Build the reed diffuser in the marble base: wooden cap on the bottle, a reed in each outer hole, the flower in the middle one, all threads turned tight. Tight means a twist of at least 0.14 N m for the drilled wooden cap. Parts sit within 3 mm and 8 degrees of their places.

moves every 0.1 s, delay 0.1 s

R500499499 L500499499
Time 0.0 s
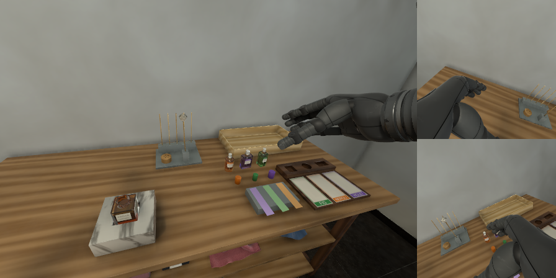C529 R540532324430562536543497590096t515488623i521606624m504606625r487607622l472604602e625552283 L402526316554565554572497431096t515512623i521394624m504394625r487393622l472396602e370558232 E487519

B502498504
B506492516
B513484532
B520476548
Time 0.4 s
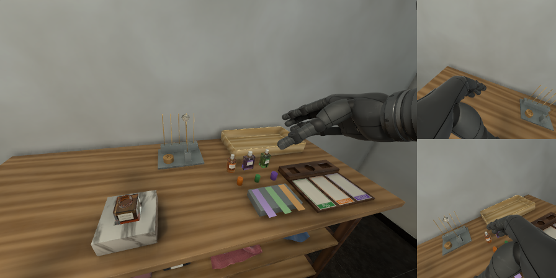C528 R540531324430562536543496590096t515488623i521606624m504606625r487607622l472604602e626552284 L402526316554564554572497431096t515512623i521394624m504394625r487393622l472396602e371558234 E487519

B526470559
B530466568
B533463575
B533463577
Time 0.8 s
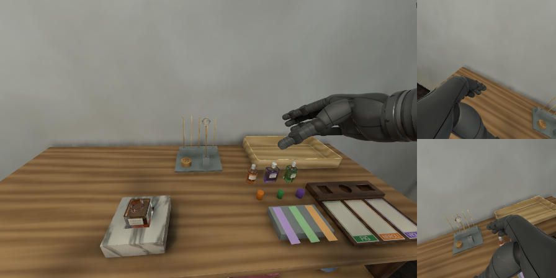C528 R540532324430562536543497590096t515488623i521606624m504606625r487607622l472604602e624552283 L402526316554565554572497431096t515512623i521394624m504394625r487393622l472396602e369558233 E487519

B533464575
B529467568
B525472557
B519478545
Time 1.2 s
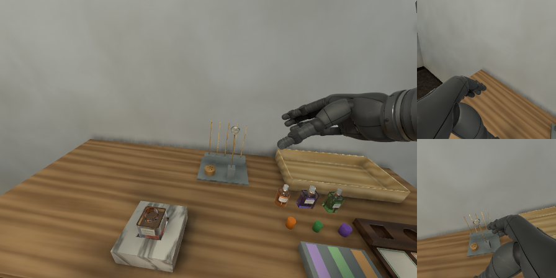C529 R540532324430562536543497590096t515488623i521606624m504606625r487607622l472604602e624552282 L402526316554565554572497431096t515512623i521394624m504394625r487393622l472396602e369557232 E487519

B513485530
B505493514
hold
hold
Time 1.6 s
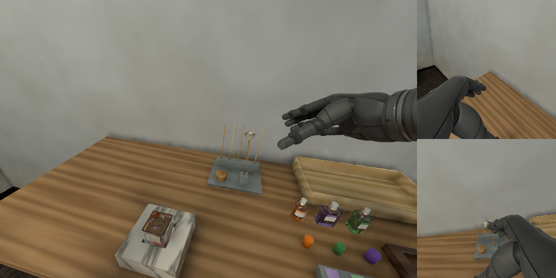C529 R540532323430562536543497590096t515488623i521606624m504606625r487607622l472604602e624551282 L402526316554565554572497431096t515512623i521394624m504394625r487393622l472396602e369557231 E487519

hold
hold
hold
hold
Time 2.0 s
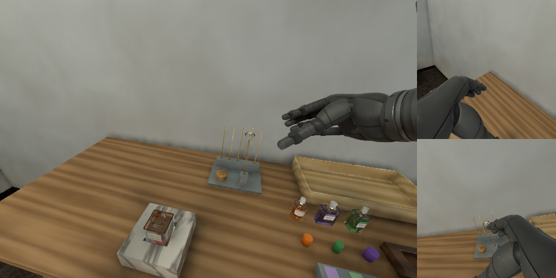C529 R540532324430562536543497590096t515488623i521606624m504606625r487607622l472604602e625552283 L402526316554565554572497431096t515512623i521394624m504394625r487393622l472396602e370558232 E487519

hold
hold
E504507
E514527
E528552
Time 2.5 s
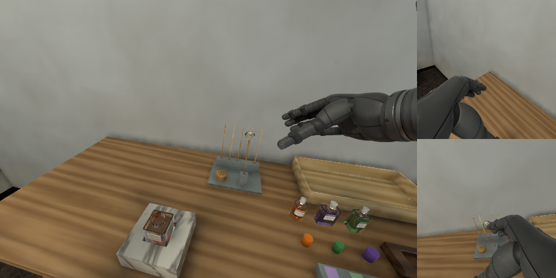C529 R540532324430562536544497590096t515488623i521606624m504606625r487607622l472604602e625552283 L402526317554565554572497431096t515512623i521394624m504394625r487393622l472396602e370557233 E487519

E536568
E533562
hold
hold
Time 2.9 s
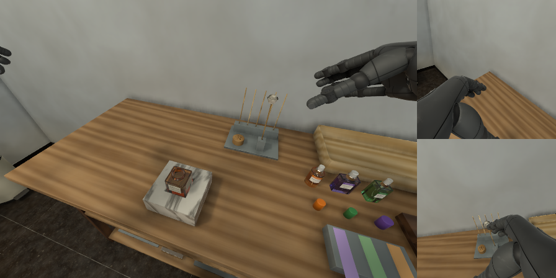C543 R552527320435562545555497583096t515488623i521606624m504606625r487607622l472604602e631547268 L415521331561565546562497422096t515512623i521394624m504394625r487393622l472396602e371553252 E494534

hold
hold
hold
hold
hold
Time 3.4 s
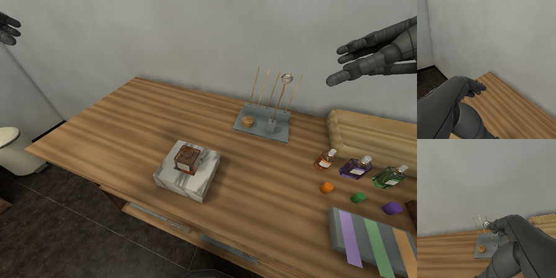C546 R554526319437562546557497582096t515488623i521606624m504606625r487607622l472604602e632546265 L417520333562565545561497420096t515512623i521394624m504394625r487393622l472396602e372552256 E496536

hold
R497500499499499502500
R491502498497497505500
R483505496494495509500e501500500
R476507493491493514500e500500500
R469508490487491519500e501500499
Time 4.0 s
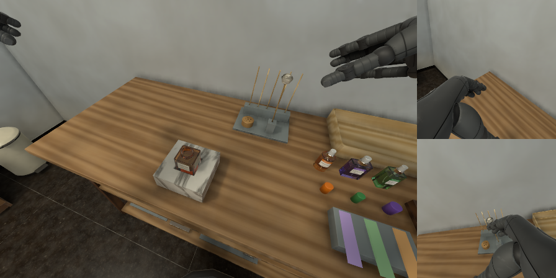C546 R550528318430559540553506584096t515488623i521606624m504606625r487607622l472604602e631546266 L417520333562565545561497420096t515512623i521394624m504394625r487393622l472396602e372552255 E496536

R463509486483490524500e500499499
R459507483478490528500e500499500
R457504479473490532500e500499500
R457499476467491536500e499500501
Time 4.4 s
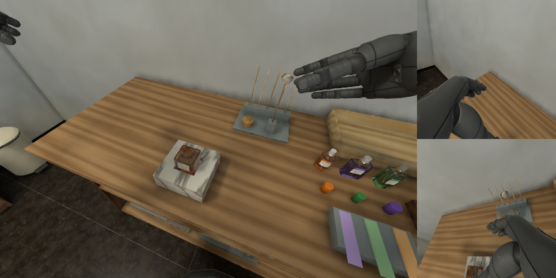C546 R534530312410539518535541584096t515488623i521606624m504606625r487607622l472604602e631546266 L417520333562565545561497420096t515512623i521394624m504394625r487393622l472396602e372552255 E496536

R459493475460493539500e501500500
R463487477454495541500e500499500
R469480483448498542500e501500500
R475475491442501543500e500500501
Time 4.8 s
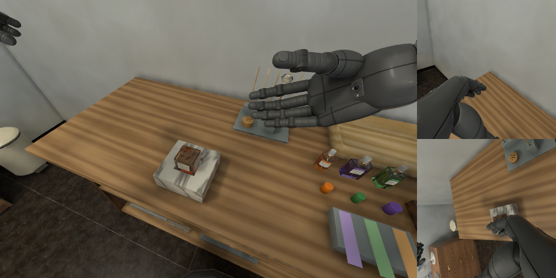C546 R518526303400493501494587549096t515488623i521606624m504606625r487607622l472604602e631545266 L417520333562565545561497420096t515512623i521394624m504394625r487393622l472396602e372552256 E496536

R483472501438503543500e500502501
R491473513434505543500e500501500
R499477526431507541500e500500500
R506485538430509540500
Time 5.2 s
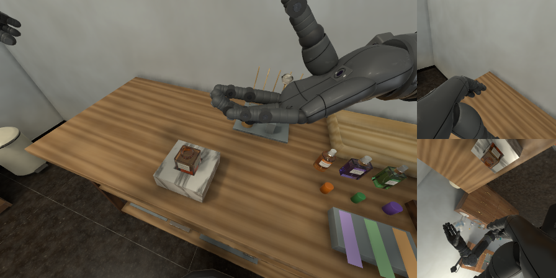C546 R513514306419451532443578475096t515488623i521606624m504606625r487607622l472604602e631546267 L417520333562565545561497420096t515512623i521394624m504394625r487393622l472396602e372552256 E496536

R512495547430510539500
R517507552432512538500
R521518554434513536500
R524528551438515534500
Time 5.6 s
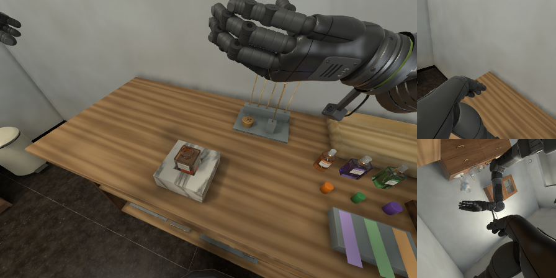C546 R517513323446467577417509445096t515488623i521606624m504606625r487607622l472604602e631546267 L417520333562565545561497420096t515512623i521394624m504394625r487393622l472396602e372552255 E496536

R526536546443516531500
R526543540448517528500
R526545532454517525500
R524545525459517522500
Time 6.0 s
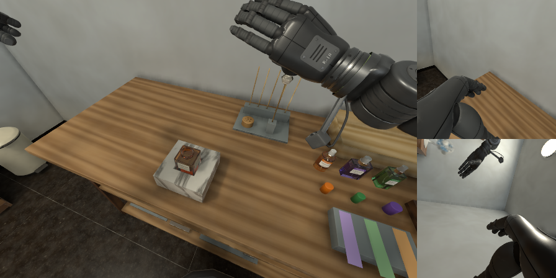C546 R529531344469525592423437491096t515488623i521606624m504606625r487607622l472604602e631546267 L417520333562565545561497420096t515512623i521394624m504394625r487393622l472396602e372552255 E496536

R521540517466516518500e499500501
R517534511473513514500e500499500
R514527507479511511500e500498500
R510519504486508507500e500498500
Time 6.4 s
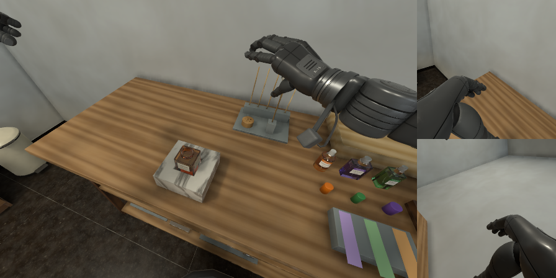C546 R537548351476557579442427535096t515488623i521606624m504606625r487607622l472604602e631547267 L417520333562565545561497420096t515512623i521394624m504394625r487393622l472396602e372552255 E496536

R506510502492505504500e499499501
hold
hold
hold
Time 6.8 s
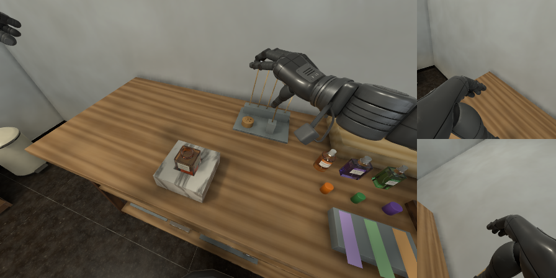C546 R539552352478564574448428546096t515488623i521606624m504606625r487607622l472604602e631546267 L417520333562565545561497420096t515512623i521394624m504394625r487393622l472396602e372552255 E496536

R500499499
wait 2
Ri501500500r500487501l500497502
Ri502500500m501500500r500460494l502476507
Ri502500500m502500500r502439468l506444494
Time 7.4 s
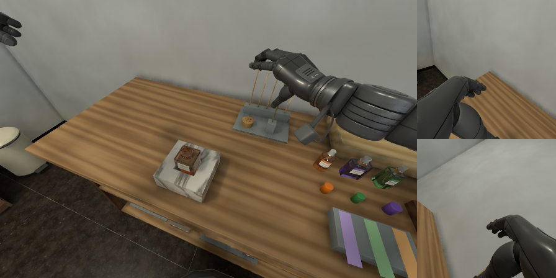C546 R539552352478563574448428546096t515488623i522606624m504606625r487598622l472602604e631546267 L417520333562565545561497420096t515512623i521394624m504394625r487393622l472396602e372552255 E496536

Rm502500500r503450451l507440465
Rr502476457l504463454
Rr501495479l501491465
hold
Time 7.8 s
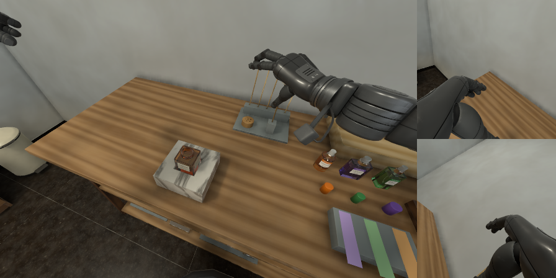C546 R539552352478563574448428546096t515488623i523606624m506606625r490539572l478538565e631546267 L417520333562565545561497420096t515512623i521394624m504394625r487393622l472396602e372552255 E496536

Rt500501500i501497501m500499500r500501494l501501495
R500502500499502500500t500506501i500490501m500493500r500501495 L502502498499501500500
R499506501497504501500t500512501i500485501m500488500 L505507497497503499500
R496512503494507502500t500515501i500488500m500488500 L510514495495507499500
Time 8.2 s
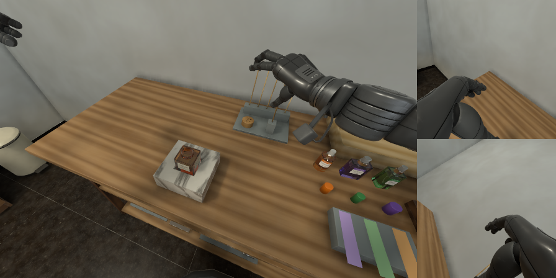C546 R539553352479564574449428548093t515492624i523598626m506602625r490540567l479539560e631546267 L417521333562565544560497420096t515512623i521394624m504394625r487393622l472396602e372552255 E496536

R494517506491510503500t500513500i500491500m500488500 L513521493493510498500
R493522508489513503500t500505500i500496500m500495500 L517527491491512497500
R494525509488515503500t500504500i500497500m500495500 L518531490489513497500
R495525510488515503500t500506500i500499500m500499500 L520531489489514497500
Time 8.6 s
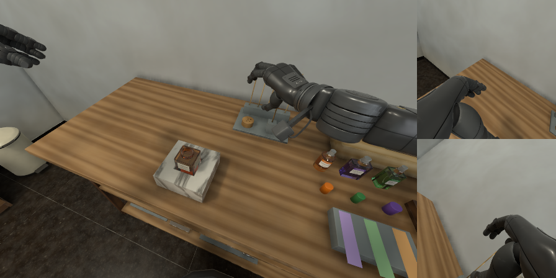C546 R537562355488574567461435565068t515505624i523587626m506589625r490540566l479539560e625546276 L424532330570567525546484413096t515512623i521394624m504394625r487393622l472396602e371556254 E496536

R496525510488515504500t500501500e480497526 L520531489489514497500
R497524512488516504500m500498500 L520530490489513497500
R497524513488516503500t500498500 L519529491489512497500
R499523515487515503500 L516523492492510498500
